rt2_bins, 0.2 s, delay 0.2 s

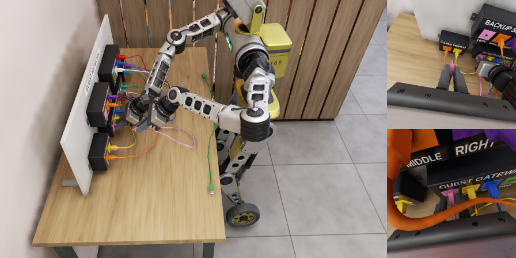R 598 118 57, 71 -7 -70, -10 -100 0, 23. L 491 284 192, 70 -8 -71, -11 -99 0, 11. Base. Camera 403 1137 1039, -9 -69 -72, -99 13 0

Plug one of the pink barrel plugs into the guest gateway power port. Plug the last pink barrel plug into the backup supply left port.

0 120 128 135 128 128 128 202 131 123 133 128 128 125 255 128 128 128
